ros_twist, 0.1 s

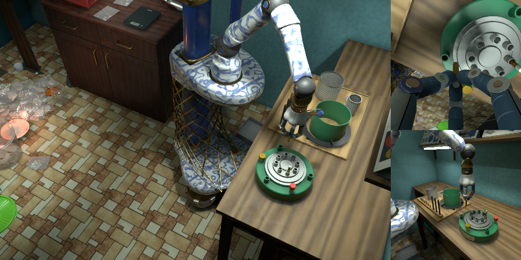R 517 -56 208, 0 1 -100, 39 -92 -1, 3, tips 0 -9 146, 9 5 146, -9 5 145. Base. Camera 1014 -939 1340, -51 40 -76, 62 78 0

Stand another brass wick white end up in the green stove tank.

twist: {linear: {x: 0.124, y: -0.227, z: -0.013}, angular: {x: 0.00, y: 0.01, z: -0.22}}
gripper: {position: 0.000}
thumb: {thumb_x: 0.000, thumb_y: 0.000, thumb_z: 0.000}
index: {index_x: 0.000, index_y: 0.000, index_z: 0.000}
middle: {middle_x: 0.000, middle_y: 0.000, middle_z: 0.000}
cmd_vel: {linear: {x: 0.000, y: 0.000}, angular: {z: 0.00}}
